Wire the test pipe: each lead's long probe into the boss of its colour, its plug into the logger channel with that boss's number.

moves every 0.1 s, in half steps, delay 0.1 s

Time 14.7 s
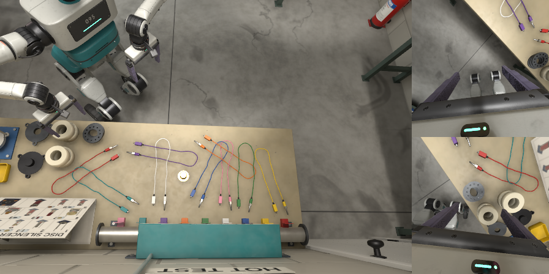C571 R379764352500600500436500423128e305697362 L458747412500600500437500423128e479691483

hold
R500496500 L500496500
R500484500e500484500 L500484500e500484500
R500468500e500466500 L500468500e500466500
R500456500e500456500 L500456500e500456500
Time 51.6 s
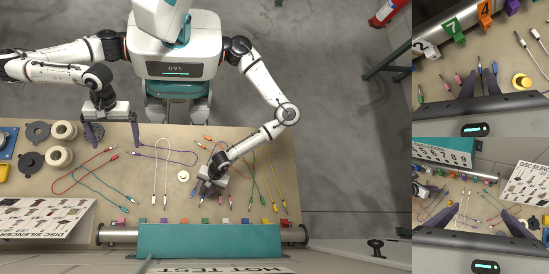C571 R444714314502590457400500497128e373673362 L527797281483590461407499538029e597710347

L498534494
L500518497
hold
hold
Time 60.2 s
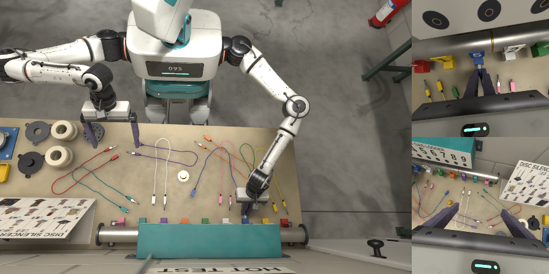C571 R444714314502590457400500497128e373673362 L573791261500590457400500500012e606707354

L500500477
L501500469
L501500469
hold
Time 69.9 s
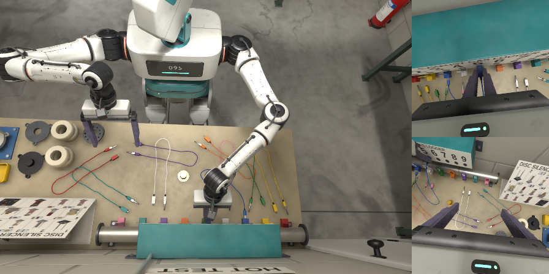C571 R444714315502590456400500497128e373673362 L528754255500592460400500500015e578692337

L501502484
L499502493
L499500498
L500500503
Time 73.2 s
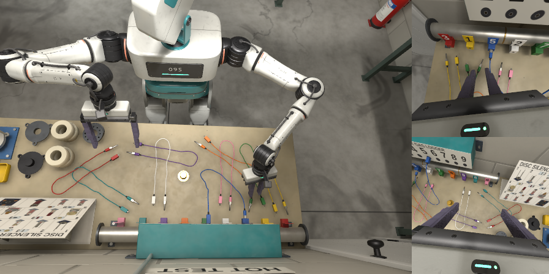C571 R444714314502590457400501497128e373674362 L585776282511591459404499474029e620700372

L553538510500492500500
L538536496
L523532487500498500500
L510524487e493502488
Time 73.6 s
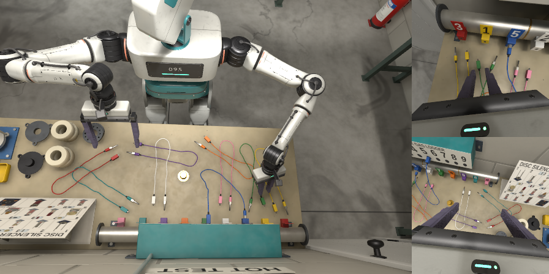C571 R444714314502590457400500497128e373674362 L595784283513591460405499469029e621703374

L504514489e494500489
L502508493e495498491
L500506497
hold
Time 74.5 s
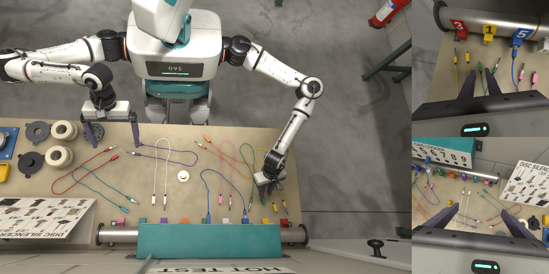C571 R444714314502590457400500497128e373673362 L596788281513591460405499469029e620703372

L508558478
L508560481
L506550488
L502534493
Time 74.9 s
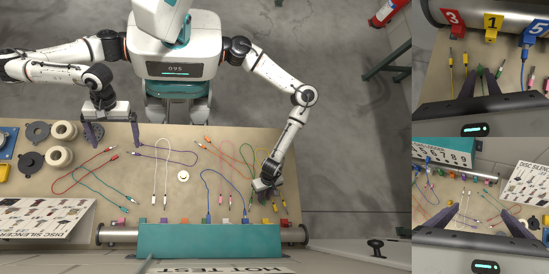C571 R444714314502590457400500497128e373673362 L598801277514591460405501468029e616708367

L500518497
hold
hold
L500500500500500500471
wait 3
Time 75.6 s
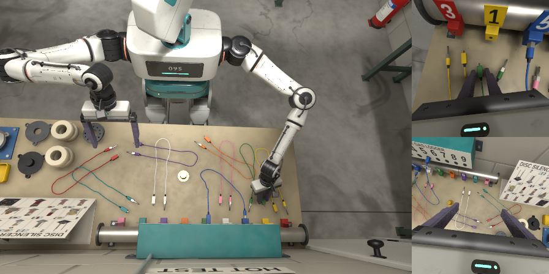C571 R444714314502590457400500497128e373673362 L598804276514591460405501468029e615710365

hold
hold
hold
hold
L500474500
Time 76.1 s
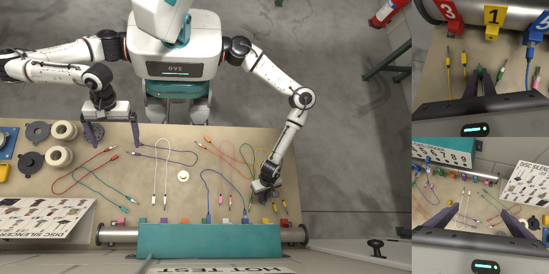C571 R444714314502590457400500497128e373673362 L598804276514591460405501468015e615710365

L497446502
L487426510e515466519
L473418518500502500500e515466519
L455430530500504500500e514474522
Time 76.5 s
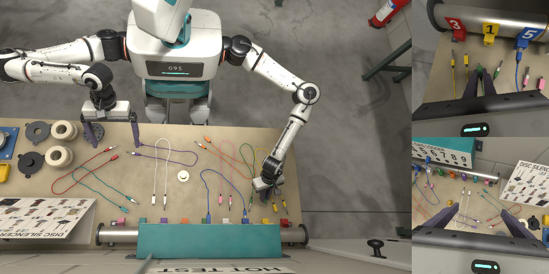C571 R444714314502590457400500497128e373673362 L596791277514590459405500468015e617706368

L438448543500506500500e512482519
L424460549500508500500e507482509
L415466553503508500500
L407466547503510500500
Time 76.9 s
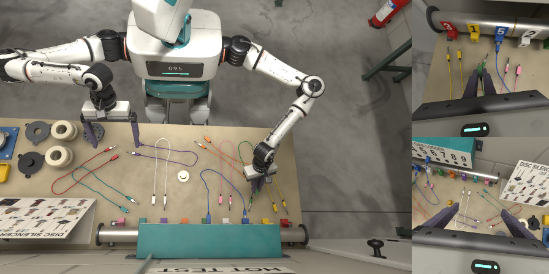C571 R444714314502590457400500497128e373673362 L580779289512590459403501474015e619700372

L401468539501510502500
L398468526501510502500
L396468513500510500500
L393468502500510500500e447482432
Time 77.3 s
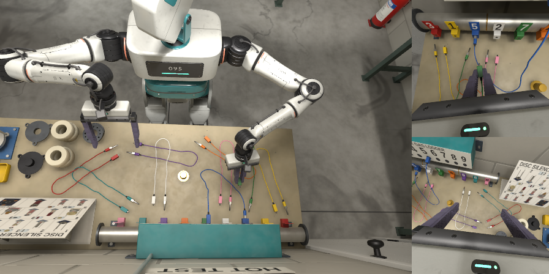C571 R444714314502590457400500497128e373673362 L560772295509590458402500480015e616699367

L393468492500508500500e440476430
L397466481501508502500
L400468472501510502500
L402470462500510500500
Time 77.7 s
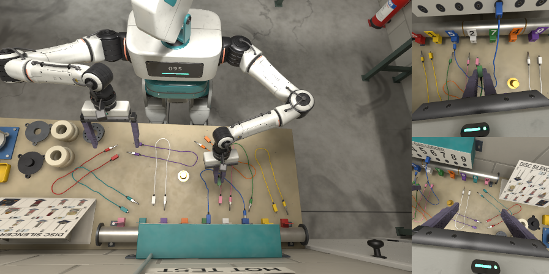C571 R444714314501590457400500497128e373673362 L534764292506591458401501488015e599694348

L403470454498510501500
L410470443498510501500e423484456
L415470437498510501500e419484461
L423472436498510501500e421492467
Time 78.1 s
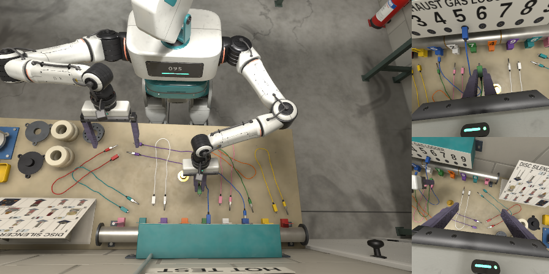C571 R444714314501590457400500497128e373673362 L514758280503591458400501495015e581691338

L431476440498508501500e424494473
L448484446498506501500
L467490455498504501500
L485498464
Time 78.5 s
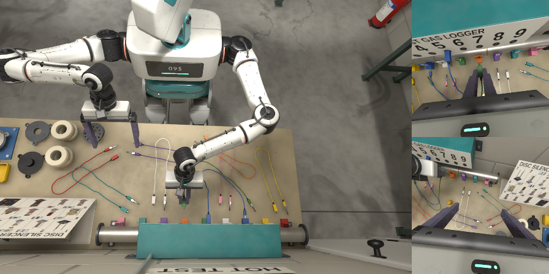C571 R443714314501590457400500497128e373673362 L502754268501591458400500500015e567691334

L495502474
L499502483
L501502489
hold
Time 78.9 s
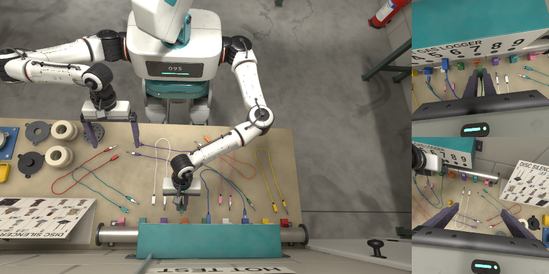C571 R444714314502590457400500497128e373673362 L501754264500591458400500500015e565692333

L500500497
hold
hold
hold
L501500484
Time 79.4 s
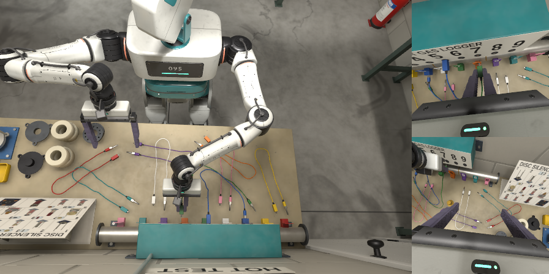C571 R444714314502590457400500497128e373673362 L501754263500590457400500500015e564692333

L502500470
L501500469
L500500477
L501500482
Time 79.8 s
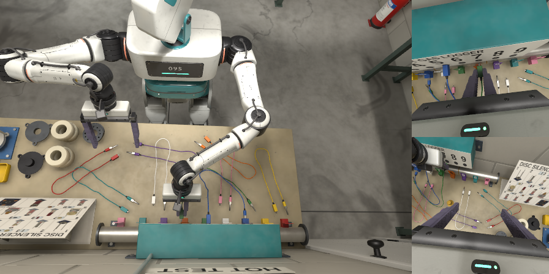C571 R444714314502590457400500497128e373673362 L502754259500591458400500500015e561693332

L500500480
L500500477
L500500474
hold
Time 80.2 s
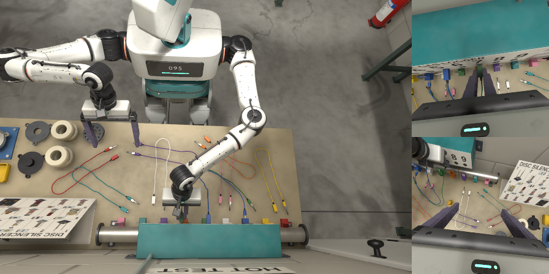C571 R444714315502590456400500497128e373673362 L502754256501591459400500500015e558693332

hold
L501500482
L500500477
L500500477496500501500
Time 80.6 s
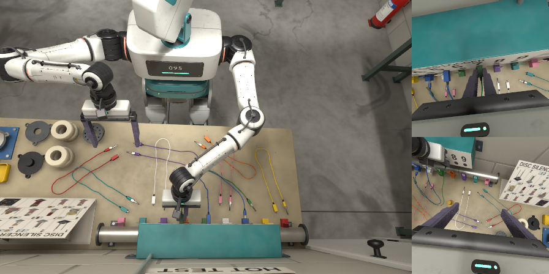C571 R444714315502590456400500497128e373673362 L502754255501591459400501500015e557694332

hold
L500502487
L501502494
L500500500
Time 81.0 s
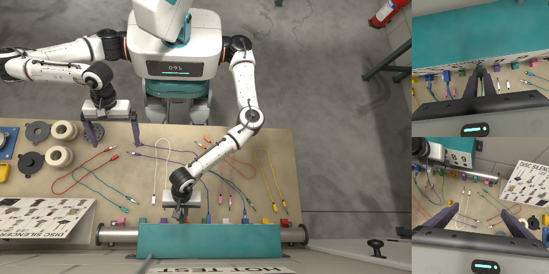C571 R444714315502590456400500497128e373673362 L502754255501591459400501500015e557694332

L500500503
L498500504
hold
hold
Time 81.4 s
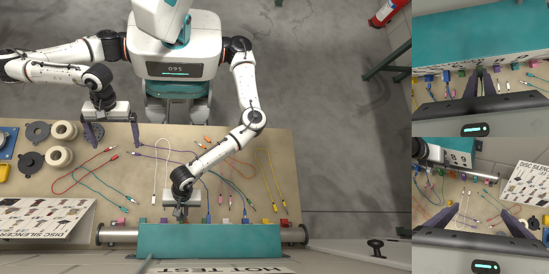C571 R444714314502590457400500497128e373673362 L502754255500590457400500500015e559694332

L499500506502502499514
hold
hold
hold
L501486504e505484504
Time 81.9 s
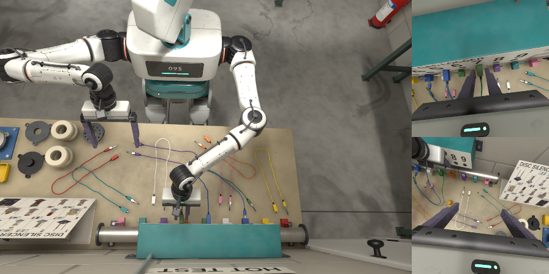C571 R444714314502590457400500497128e373673362 L501754256500591458400501501029e559694332

L501464514
L501450527
L502448532500498500500
L512464529500496500500
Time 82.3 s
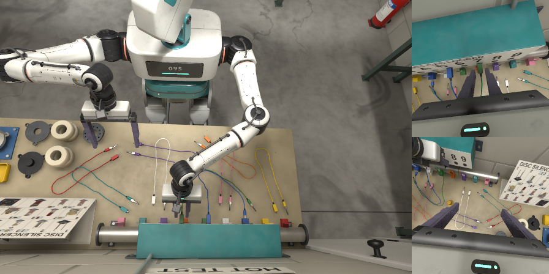C571 R444714314502590457400500497128e373673362 L502748259500591458400501501029e561689333

L527488525501494502500
L550510525500490500500
L572524525500486500500e562504515
L588534528498482501500e572506520
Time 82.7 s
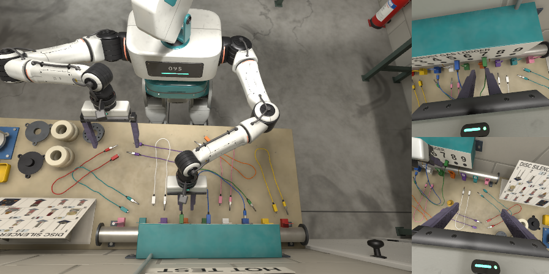C571 R444714314502590457400501497128e373673362 L510745266503590457400501494029e573687336

L596538529497478500500
L600540531499478498500
L601540533500478500500
L601540533500478500500
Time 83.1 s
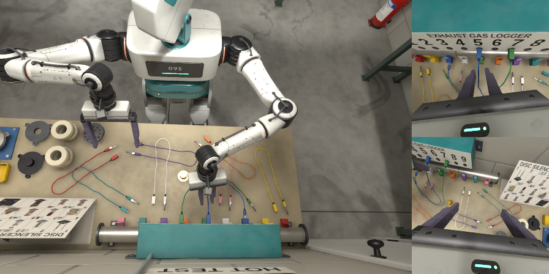C571 R444714314502590457400501497128e373673362 L528752271509589456402500481029e586690340

L600540531499478498500e562514541
L597546531499480498500e560514545
L595550530499480498500e556518545
L595556530499478498500
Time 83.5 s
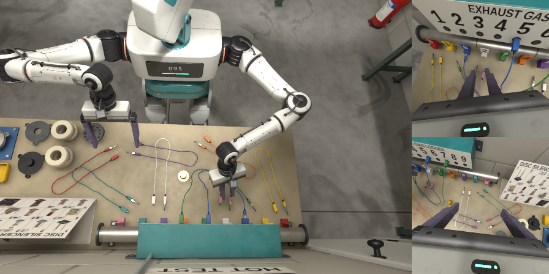C571 R444714314502590457400501497128e373673362 L553763279517589457407500463029e604695352

L590562529499478498500
L582564527499478498500
L574560524499480498500
L561554513499486498500
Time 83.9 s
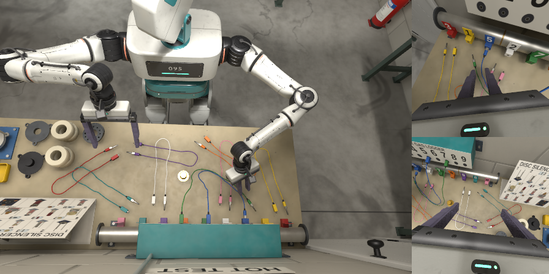C571 R444714314502590457400501497128e373673362 L572776285524588459414500448029e612701361

L547546499499490498500e509510511
L531536488
L519524485
L510518490
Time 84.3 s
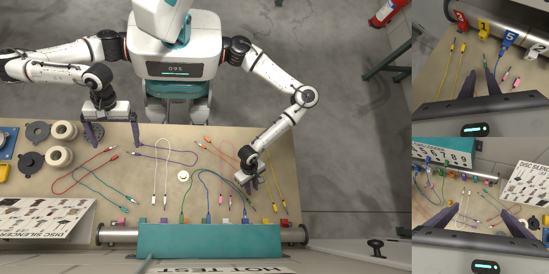C571 R444714314502590457400500497128e373673362 L581785284528588460418500443029e613703362

L504510492
L501504494
hold
L500500500
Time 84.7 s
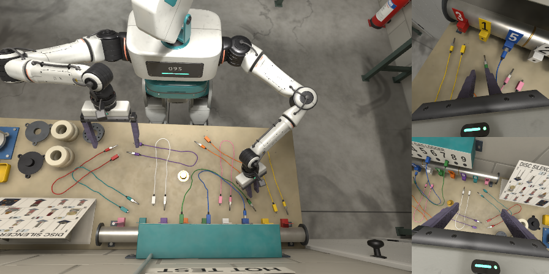C571 R444714314502590457400500497128e373673362 L583787283528588460418500443029e613704361

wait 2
L507518489501498502500
L515536481
L517548479500498500500
L512548480
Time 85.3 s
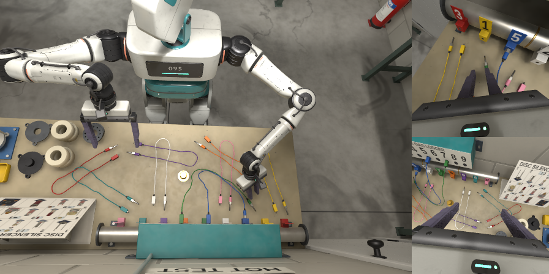C571 R444714314502590457400500497128e373673362 L585793280527588461418500442029e611707360

L501536482
L491522482
L481512482
L478510484
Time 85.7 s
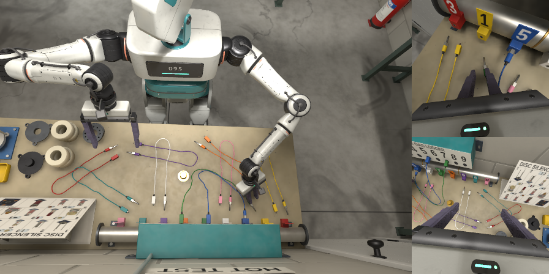C571 R444714314502590457400500497128e373673362 L585799276528588461418500442029e608710357

L485516491
L495522496
L500516500e495502496
Le499496498
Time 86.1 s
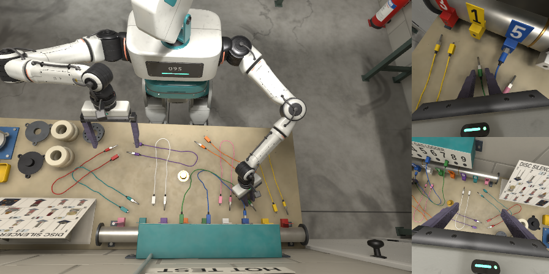C571 R444714314502590457400500497128e373673362 L582803274528588461418500442029e605712354

hold
L500500500500500500471
hold
hold
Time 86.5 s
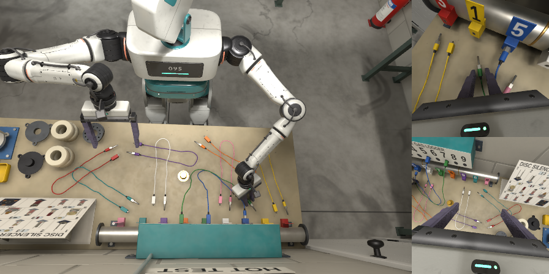C571 R444714314502590457400500497128e373673362 L582804274528588461418500442028e605712354

hold
hold
hold
L505476504500500500497
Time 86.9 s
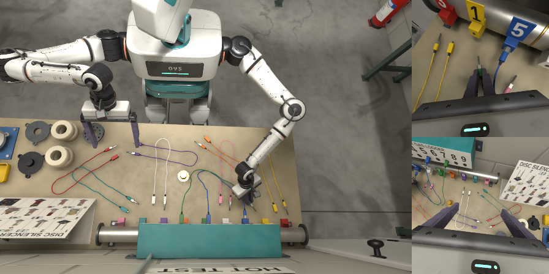C571 R444714314502590457400500497128e373673362 L582804274528588461418500442012e605712354

L511448507
L509420505
L505404504e519454515
L501396502
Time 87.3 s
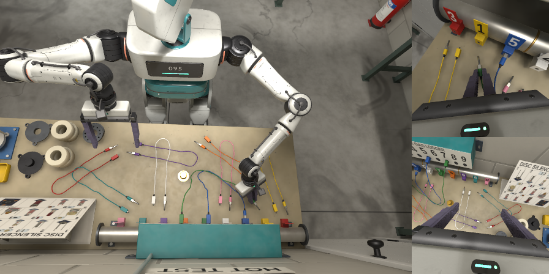C571 R444714314502590457400500497128e373673362 L584791275527588461418500442012e608708357

L501396502
L500404500
L496416501
L477432503500506500500e496468498
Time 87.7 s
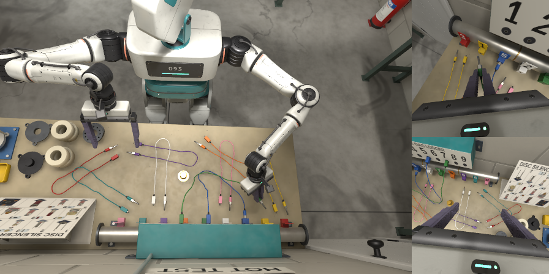C571 R444714314502590457400500497128e373673362 L583769275527588461418500442012e611699360

L455448504500510500500
L432474507502514499500
L416496507500518500500
L402506508500522500500
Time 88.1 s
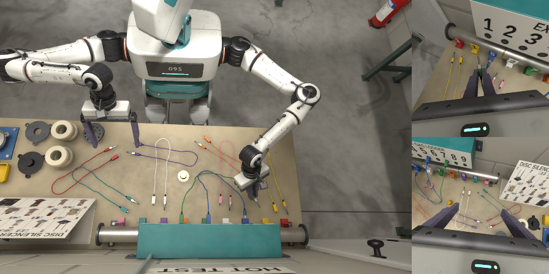C571 R444714314502590457400500497128e373674362 L572759277524588459414500450012e609694358

L395508508500524500500
L392508508501524502500e461498462
L391510509501524502500e455492462
L393514509500524500500
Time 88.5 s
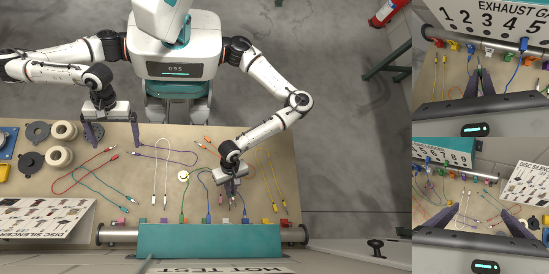C571 R444714314501590457400500497128e373673362 L549761279516588456406500466012e602694350

L401522509500526500500
L422548507501528502500
L448574505500528503500
L476588501500524503500e496538498
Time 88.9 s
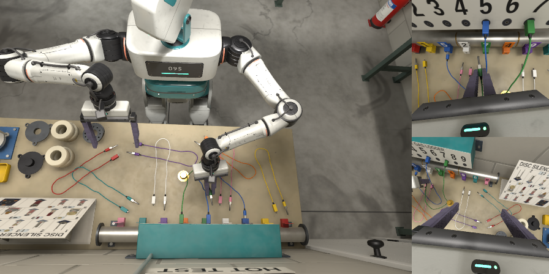C571 R443714314502590457400500497128e373673362 L528772281506588453401500488012e592699343

L492586499500520500500
L499568493500514500500
L503550490500508500500
L503532488
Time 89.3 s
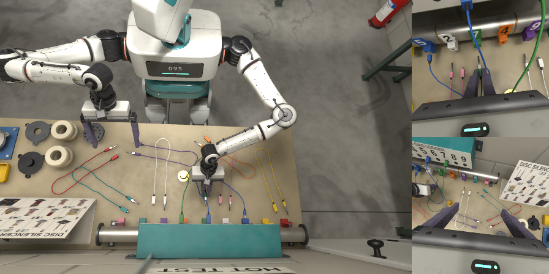C571 R444714314502590457400500497128e373673362 L528787280501588453400500499012e592706343

L500520487498502501500
L499512488
L499506493500500500500
L500502497
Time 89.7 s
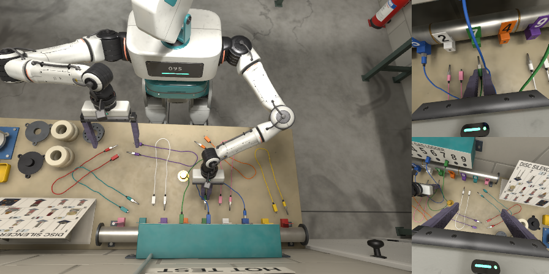C571 R444714314502590457400500497128e373673362 L527790277500588453400500500012e591707343

hold
hold
L501500479500500500490
L502500460
L501500462
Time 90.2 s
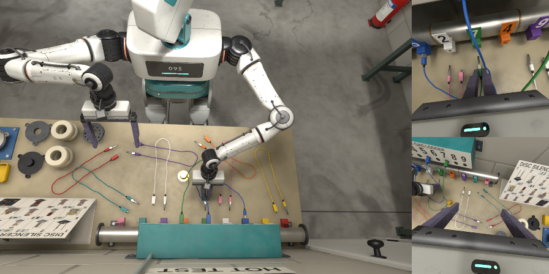C571 R444714314502590457400500497128e373673362 L528790275500588453400500500012e590708342

L500498470
L500498477
L501500482497500500500e491494495
L500500490
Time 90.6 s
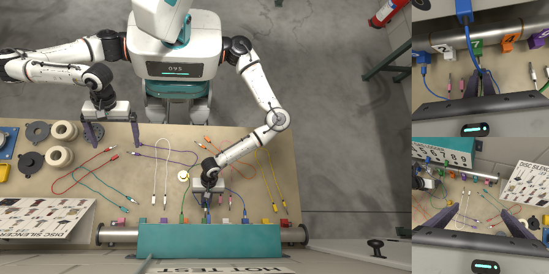C571 R444714314502590457400500497128e373673362 L528790268500588453400500500012e587708340

hold
hold
L500500487
L500500474
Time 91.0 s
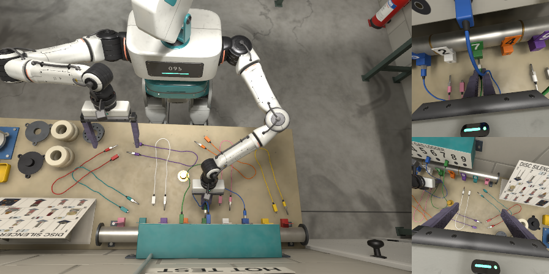C571 R444714314502590457400500497128e373673362 L528791267500588452400500500012e585708340

L501498472
L501498469
L501498466
L502498463
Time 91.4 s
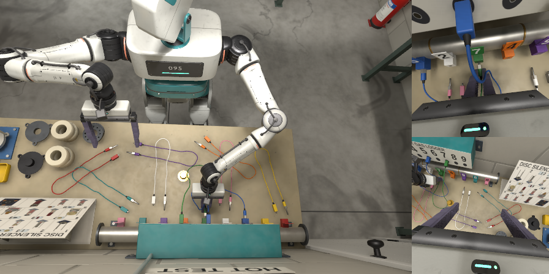C571 R444714315502590456400500497128e373673362 L528791263500589454400500500012e582708339

L501498469
hold
hold
hold
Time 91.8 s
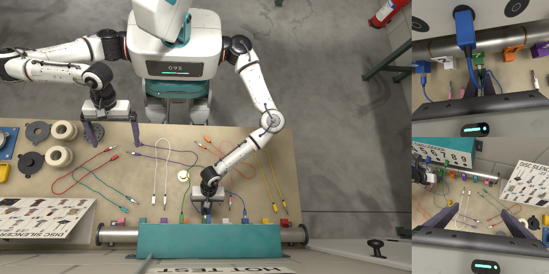C571 R444714315502590456400500497128e373673362 L528791261501589454400500500012e582709338

L500498477
L500498474
hold
L502498476
L501498484
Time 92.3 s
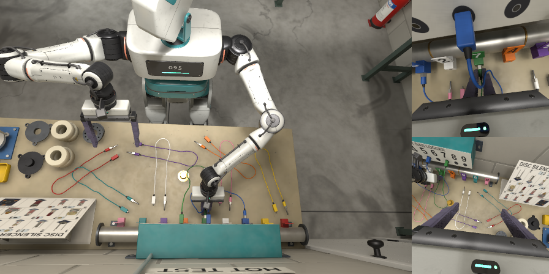C571 R444714315502590456400500497128e373673362 L528791261501589455400501500012e581709338

L501498494
L500498500
L500498503
L501498504
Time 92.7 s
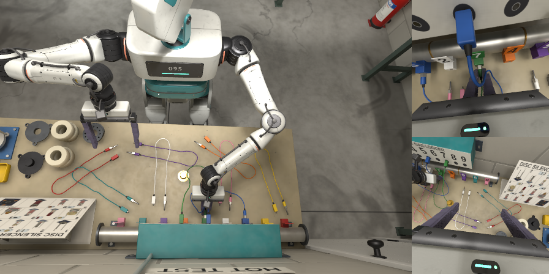C571 R444714314502590457400500497128e373673362 L528791261500588452400500500012e583709338

hold
hold
L499498506500500500517
hold
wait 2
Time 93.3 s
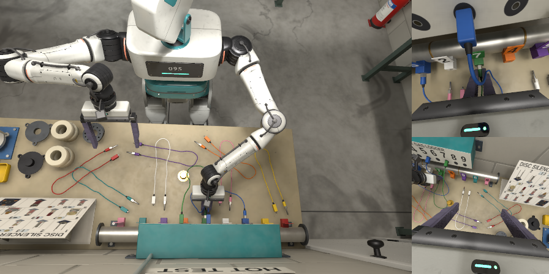C571 R444714314502590457400500497128e373673362 L528791261500588452400500500012e583709339

hold
L502500499
L501490504
L499468518
